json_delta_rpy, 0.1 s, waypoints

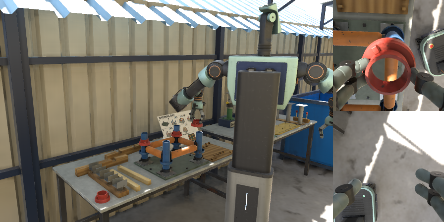R 421 -392 317, 29 1 -96, 0 -100 -1, 73, tips 0 -46 145, 12 45 147, -12 45 147. L 436 451 321, -1 1 -100, -43 -90 0, 49, tips 0 34 145, 12 -32 146, -12 -32 147. Base. Camera -1433 -140 827, 89 40 -22, 41 -91 1

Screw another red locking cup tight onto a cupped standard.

{"right": {"position": {"x": -1.5, "y": 3.8, "z": 2.4}, "rotation": {"roll": -0.3, "pitch": -0.1, "yaw": 0.0}, "thumb": {"thumb_x": 0.0, "thumb_y": -0.8, "thumb_z": 0.4}, "index": {"index_x": 0.0, "index_y": -0.3, "index_z": 0.0}, "middle": {"middle_x": 0.0, "middle_y": 0.5, "middle_z": -0.2}}, "left": {"position": {"x": -1.1, "y": 4.2, "z": 0.0}, "rotation": {"roll": -0.3, "pitch": -0.2, "yaw": -0.1}, "grip": 0.27, "thumb": {"thumb_x": 0.0, "thumb_y": -30.4, "thumb_z": -10.0}, "index": {"index_x": 0.0, "index_y": 24.0, "index_z": -6.3}, "middle": {"middle_x": 0.0, "middle_y": 24.0, "middle_z": -6.3}}, "base": {"forward": 3.8, "left": -22.3, "turn_left": -2.5}}
